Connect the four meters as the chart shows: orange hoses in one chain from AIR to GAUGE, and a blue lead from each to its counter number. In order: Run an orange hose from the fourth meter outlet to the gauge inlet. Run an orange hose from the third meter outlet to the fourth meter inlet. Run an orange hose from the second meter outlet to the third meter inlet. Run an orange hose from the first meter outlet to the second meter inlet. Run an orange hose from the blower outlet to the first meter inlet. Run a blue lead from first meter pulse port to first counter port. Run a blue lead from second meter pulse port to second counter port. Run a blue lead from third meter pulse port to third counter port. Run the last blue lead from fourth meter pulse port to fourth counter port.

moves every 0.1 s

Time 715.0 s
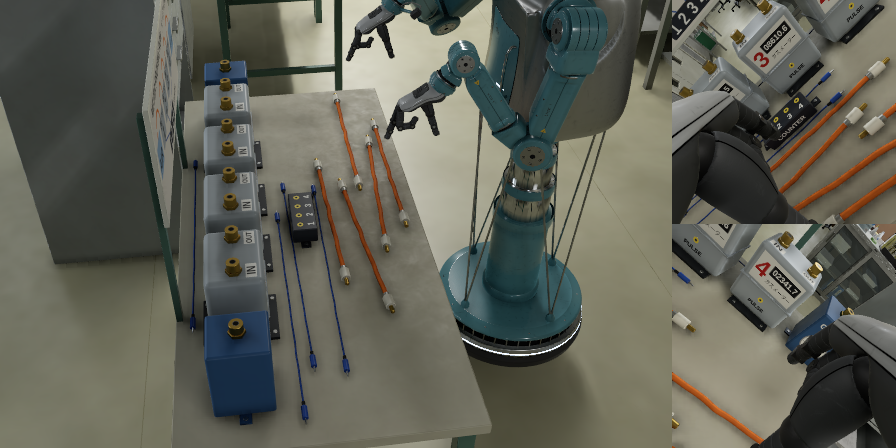C539 R514740729500600500401500487072t515488623i516605624m506544574e571735782 L537747643500600500599500513072t515512623i516394624m506456574e611752635

B533482508
B525487506
B516492503
hold
hold
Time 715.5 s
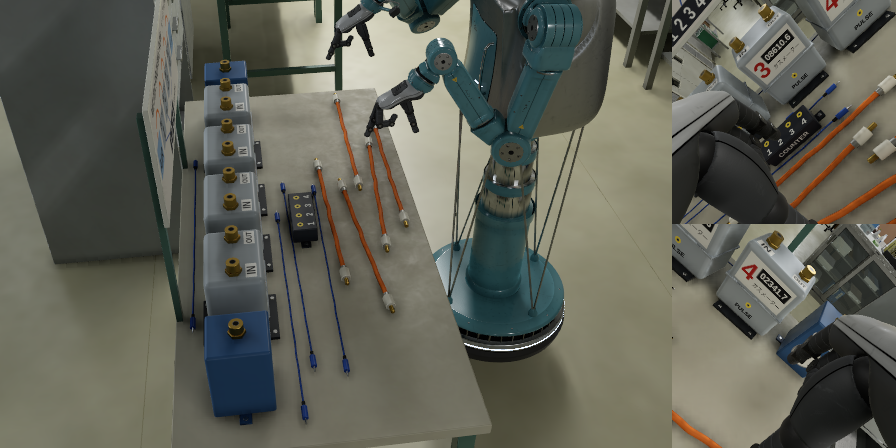C539 R503740731500600500401500486072t515488623i516605624m506544574e556735786 L527748646500600500599500514072t515512623i516394624m506456574e599752639

hold
hold
hold
hold
hold
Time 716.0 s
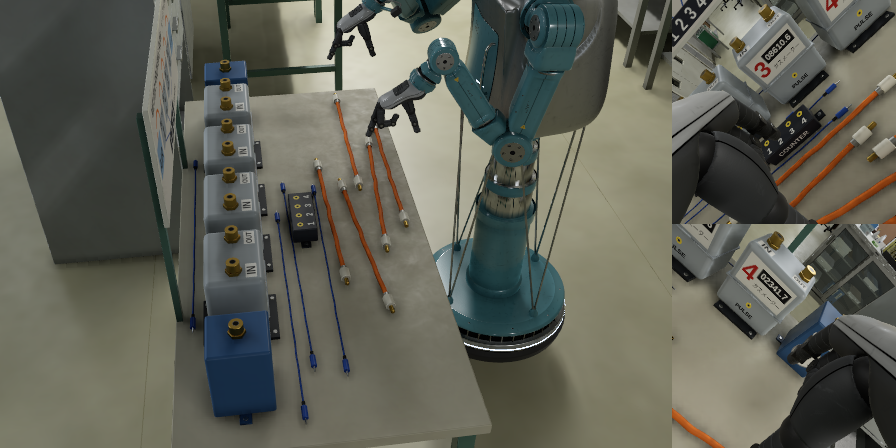C539 R504740731500600500401500486072t515488623i516605624m506544574e557735785 L528747646500600500599500514072t515512623i516394624m506456574e599752639

R508514502507500501500t500503501i499498501 L504510492493500499500t500497501i499502501e507501479
R515528504514500502500t500508501i499492501 L507521484486500498500t500492501i499508501e513501458
R519533505517500502500t500511501i500488501 L509527479483500498500t500489501i500512501e516499454
R519533505517500502500t500512500i500489500 L509526479484501498500t500488500i500511500e517498466
R519534505517500502500t500510498i500493499 L509526480484500498500t500490498i500507499e521499481
